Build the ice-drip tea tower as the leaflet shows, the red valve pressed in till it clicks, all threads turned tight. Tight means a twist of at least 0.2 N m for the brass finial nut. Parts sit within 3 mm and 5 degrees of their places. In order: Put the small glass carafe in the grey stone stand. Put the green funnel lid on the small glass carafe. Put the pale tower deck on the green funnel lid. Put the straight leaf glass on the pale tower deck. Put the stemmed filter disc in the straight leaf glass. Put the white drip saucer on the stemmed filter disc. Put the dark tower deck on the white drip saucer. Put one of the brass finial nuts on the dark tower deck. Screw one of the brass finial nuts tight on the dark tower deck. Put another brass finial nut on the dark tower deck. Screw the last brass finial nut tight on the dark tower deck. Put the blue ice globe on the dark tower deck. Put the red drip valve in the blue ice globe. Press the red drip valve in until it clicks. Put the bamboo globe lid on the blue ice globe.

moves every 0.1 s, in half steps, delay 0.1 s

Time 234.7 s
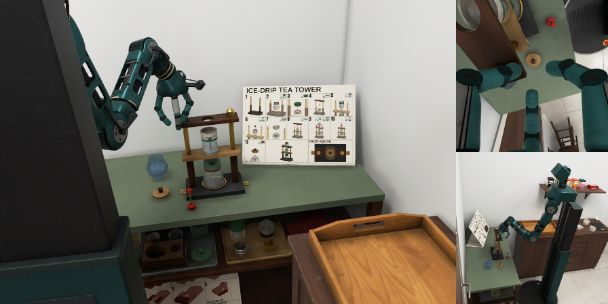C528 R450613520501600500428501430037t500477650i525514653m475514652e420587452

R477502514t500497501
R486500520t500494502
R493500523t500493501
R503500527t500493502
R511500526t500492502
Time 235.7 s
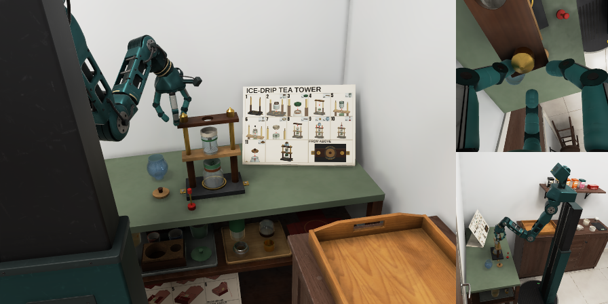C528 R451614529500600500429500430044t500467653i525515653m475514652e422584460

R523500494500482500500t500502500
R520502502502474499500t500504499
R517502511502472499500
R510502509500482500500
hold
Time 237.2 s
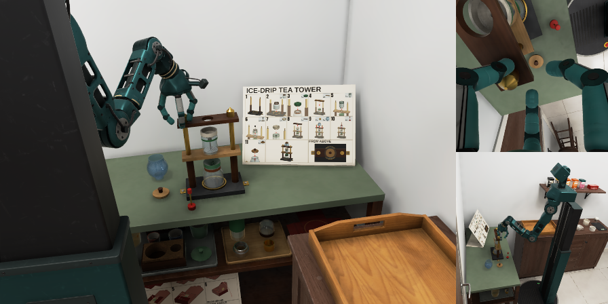C528 R454614521501600500429501430045t500466654i525515652m475514652e421586453

R467500497501500502500
R469502509t500503499
R474502517
R485500524t500498501
R496500525t500496501
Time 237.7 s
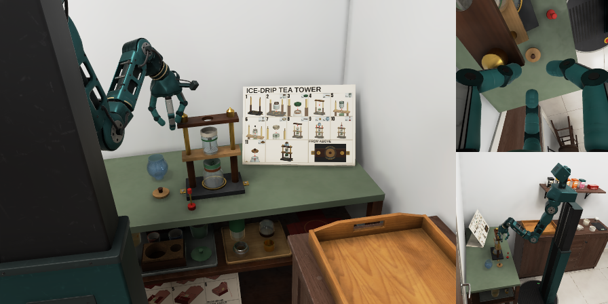C528 R446614522500600500429500430039t500476651i525515652m475514652e419586454

R504500524t500495501
R510502522t500494502
R516500522t500492502
R523500517t500492502
R527502510t500493502
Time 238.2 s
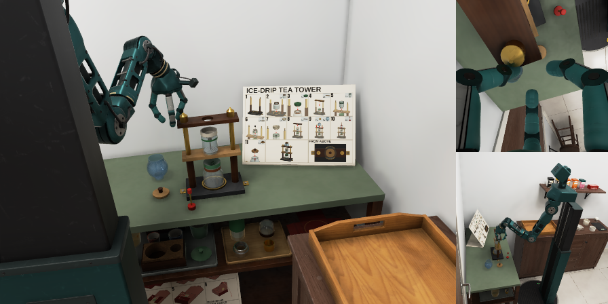C528 R447613529500600500429500430041t500472652i525515652m475514652e421585459

R526500502
R526500495500492500500
R523500494500482500500t500504499i496497499m504498499
R520502502499474498500t500503499i499500500m499500500
R515502512500472500500
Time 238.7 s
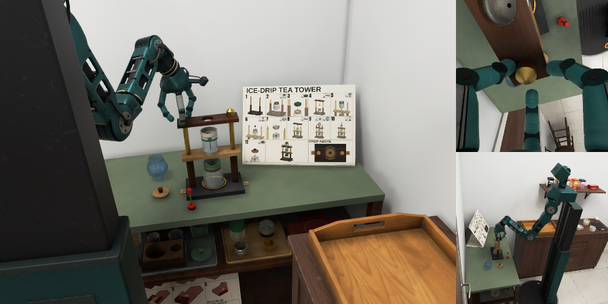C528 R455614529500600500438500422040t500470652i524514652m477514652e424584459

R510502511500482500500
hold
hold
Ri502501501
Rt500502501i499499501m502499501
R497498499t500504500i497498500m504498500
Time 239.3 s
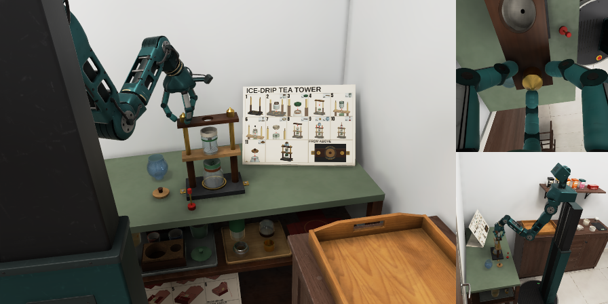C528 R456614530500600500444500417042t500471652i524514652m475515652e425584460

R497496499t500505500i496498500
Rt500505500i495497500m505497500
Rt500505500m504498500
Rt500505500i496498500m504498500
R500500500500502500500t500505500i495497500m504497500
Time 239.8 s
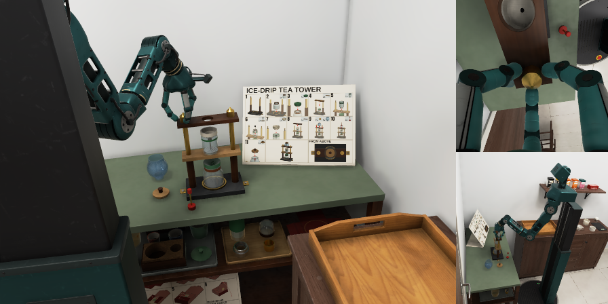C528 R456613530500600500444500417029t500478652i519511653m480511653e424584460

R500500500500504500500t500505500m504498500
R500500500500510500500t500499500i495497500m504498500
R500500500500522500500i500500499m505497500
R500500500500538500500t500508497i490494495m508495496
R498500501500560500500t500522490i476486484m523487485
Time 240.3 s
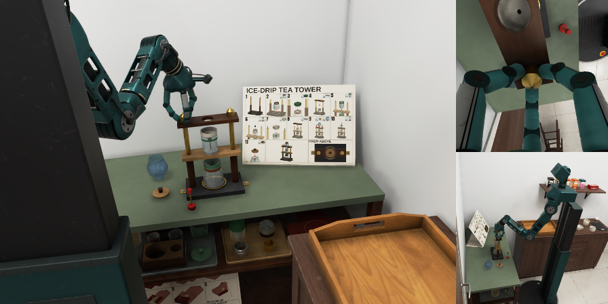C528 R456613530500600500434500425023t500479653i517510653m484509653e424583461

R500500500500578500500t500526486i470483479m528484479
R498498501500584500500t500526486i470483478m529483478
R498498501500586500500t500528484i468481475m532481474
R499498503500586500500t500529482i466481472m534480471
R499496503500580500500t500531480i464479469m537479468
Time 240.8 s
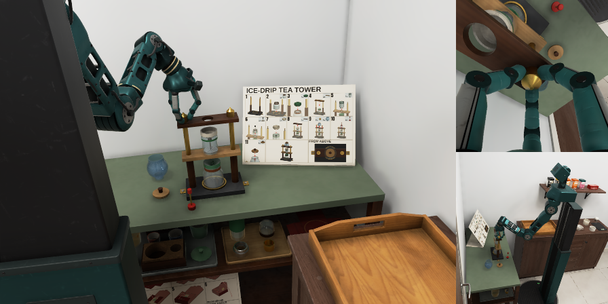C528 R456614530500600500400500497018t500483652i515508652m485509652e423579469

R499496503499550498500
R499496503499520498500
R501496502
hold
R501496502501500502500t500524486i471484479m529483478
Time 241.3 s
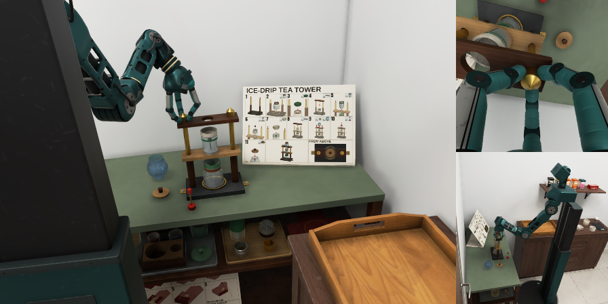C528 R456614530501600500402501519018t500482652i514508652m485509652e423578473

R501496504t500509496i489494494m511494494
R501496504500500500500t500499500i501500500m500500501
R501496504500496500500t500499500m499500500
R501498504500486500500t500498500i501500500m499501500
R501500502500454500500t500498499i500500499m498501499
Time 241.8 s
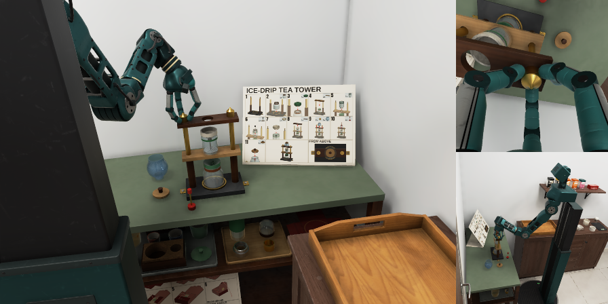C528 R456613530500600500401500515023t500480653i517510653m483510653e424578472

R500500500500420500500t500495499i503501499m495503499
R499500498500404500500t500495500i503502499
R499500498500400500500t500497500i503502499
R501502497500400500500i502501500
R502502499502408499500
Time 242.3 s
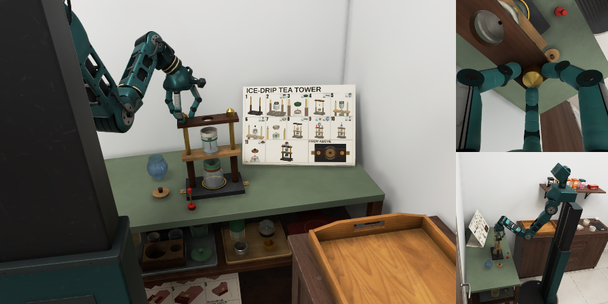C528 R456613530500600499425499434033t500475652i521512652m479512652e424583462

R500500500502444499500i500500501
hold
R500500500501498502500
hold
R500500500500500500500
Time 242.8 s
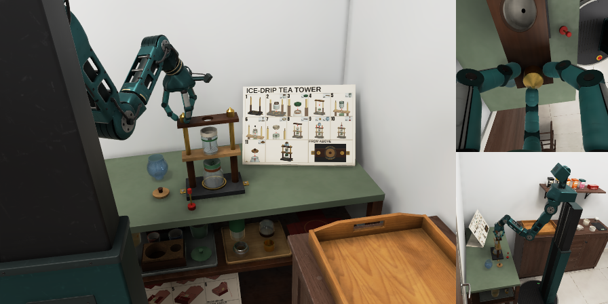C528 R456613531500600500444500417034t500475652i522512653m478512652e425584460

Rt500502501i497498500m501499501
R501500497t500504501i495497500m503498501
R501498497500502500500t500504500
R499498498500506500500t500506500i495497500m505497500
R497498499500510500500t500506500i495497500m505497500
R498500501500522500500t500505500i499499500m505497500
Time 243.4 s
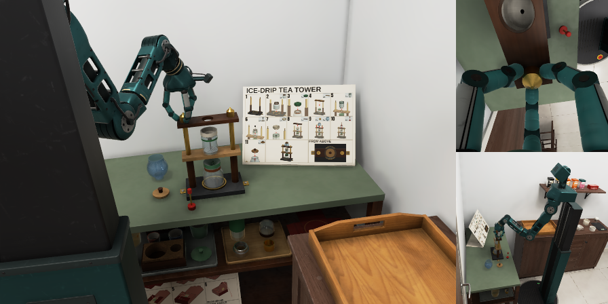C528 R456613530500600500442500419024t500480653i517510653m482510653e424584460

R500500500500538500500t500506497i491495496m508495496
R499500498498560501500t500518490i476486484m523487485
R499500498498578501500t500528482i464479471m534480472
R498498501500584500500t500531479i463478467m537478467
R499496503501586497500t500530480i464479469m537479468
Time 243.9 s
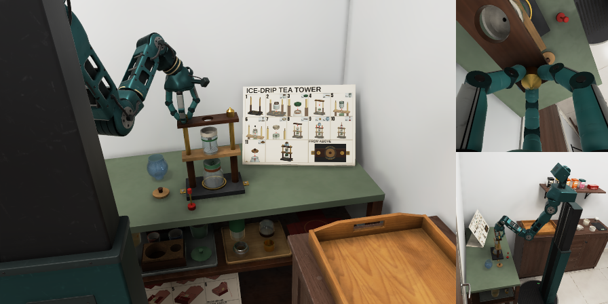C528 R456614530499600500409499458018t500482652i514508652m485509652e423582465

R501494502499588498500i465480470m535480470
R503494503500582500500
R505494502500554500500i466480471m534480471
hold
Ri463478469
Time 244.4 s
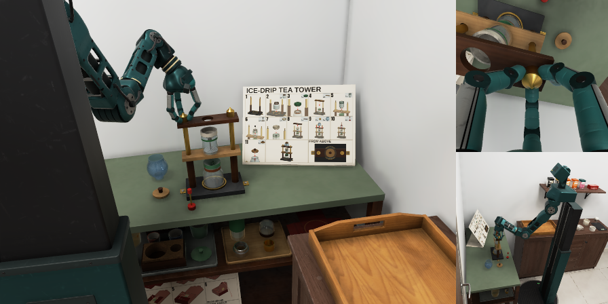C528 R456614530500600500402500518018t500483651i515509652m486508651e424577473

hold
Rt500523487i470482479m527484481
R499494498t500508496i489493494m510494495
Rt500499500i500500501m499500500
Rt500499500i501500500
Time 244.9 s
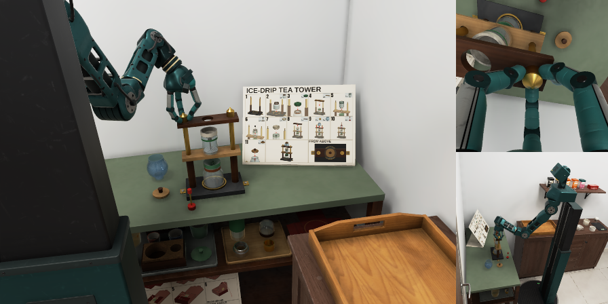C528 R456613530500600500402500518022t500481652i517510653m484509652e424577473

Rt500499500i501500500m499501500
Rt500498500i501501499m499500499
Rt500496500i504502499m497502499
Rt500495500i504502499m496502500
Rt500497500m496502500
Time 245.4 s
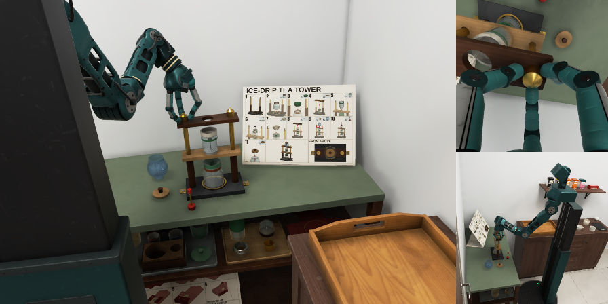C528 R456613530500600500402500519030t500477652i520512653m481511652e424577473

Ri501501500
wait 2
R500498500
R500484500
R500468500
R499462498
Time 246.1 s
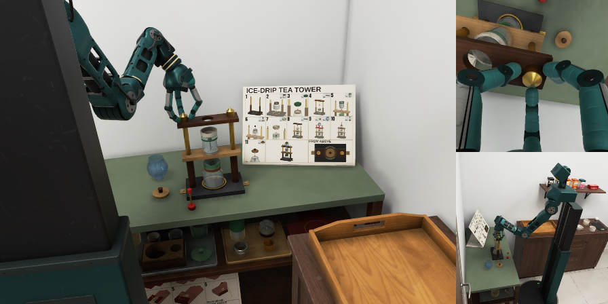C528 R456611530500600500402500519033t500475652i522512652m479512652e424577474

R499464498
R500476500
hold
hold
hold
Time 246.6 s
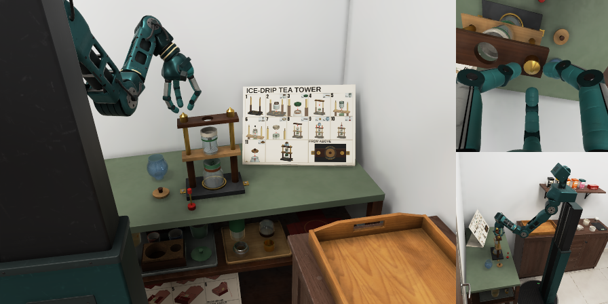C528 R456604530500600500402500519033t500475652i522512652m479512652e424575476

R483512512508492497500t500494500i505503500m495503500
R464526525515480495500t500488500i510506500m490506500
R452534532523470492500t500483500i514508500m486508501
R449536535528462488500t500482500i516509500m484509501
R449538535527458486500t500482500i517510500m483510500
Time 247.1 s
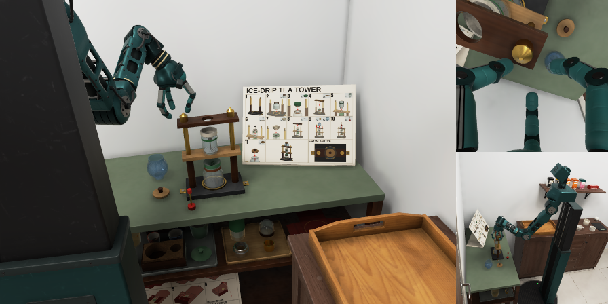C528 R446612538505598518400506495070t500456652i537521653m463521653e418581468

R449542537523454488500t500483500i516509500m484509500
R451546536515450488500
R452550534506448487500
R452554532504448488500
R453558529504446488500
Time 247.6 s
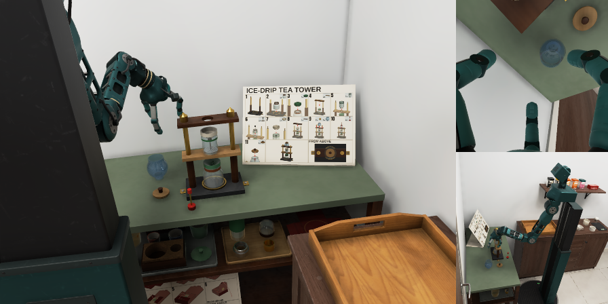C528 R434624547505596529412518455099t500442652i550529653m450529653e414585458

R455566524502446489500
R459572521500448489500
R464580517503452490500
R471582514507458491500
R484570508506470494500
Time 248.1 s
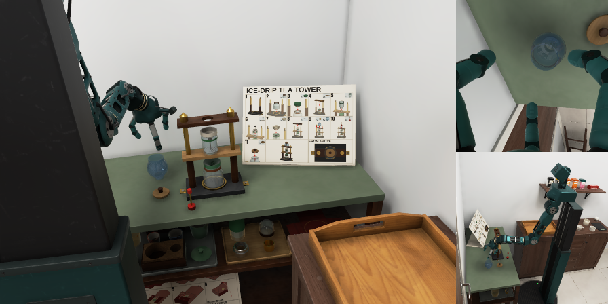C528 R423644553501595532444527422099t500442652i550529653m450529653e413586455

R494552502505482496500
R500526500
hold
R500500500500500500500
hold
R500504500t500503500i498499500m502499500
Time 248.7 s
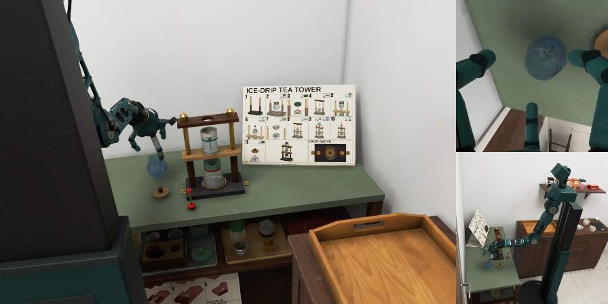C528 R422650553500594534451530418099t500442652i550529653m450529653e413586455

R500520500t500507500i492496500m508496500
R501538502t500502500i498499500m502499500
R503556501t500508499i491495499m509495499
R502566499t500498500i502501500m498501500
R500562500
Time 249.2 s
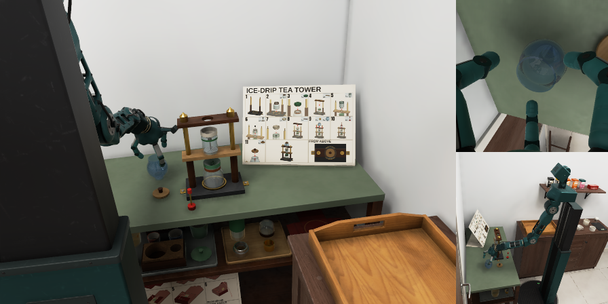C528 R422664553500594534451529418086t500448652i544525652m456525652e413585460

R498552501m495503500
R498538501
R500526500
R500512500
hold
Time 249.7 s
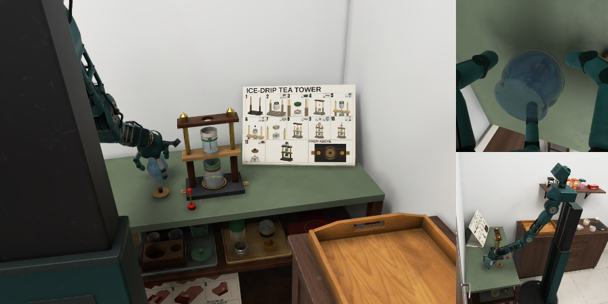C528 R422672553500594534451529418094t500445652i547527653m452528652e413581468

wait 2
R500500500
Rt500503500i498499500m503499500
Rt500505500i496498500m504497500
Rt500505500
Rt500505500i496498500m504497500
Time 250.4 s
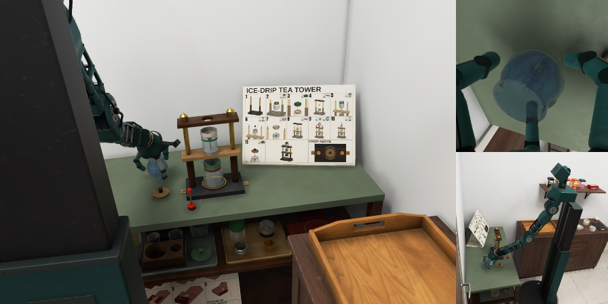C528 R422671553500594534451530418087t500449652i545526653m455526652e413581468

Rt500505500i496498500m504497500
Rt500505500i496498500m504497500
Rt500505500i496497500m504498500
Rt500505500i496497500m504498500
Rt500505500i499500500m499500500
Rt500505499i493496499m507496499
